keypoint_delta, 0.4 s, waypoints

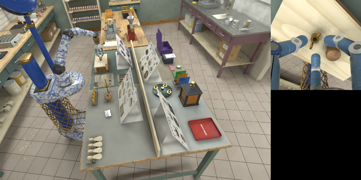R -483 967 1639, 1 100 -1, 28 -1 -96, 33, tips 0 -25 147, 21 12 146, -21 12 146. Base. Camera 1095, -4 70 72, 100 6 0

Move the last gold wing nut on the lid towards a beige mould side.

R498516499500499497499500506t500503500i498499500m502499500 B500500500
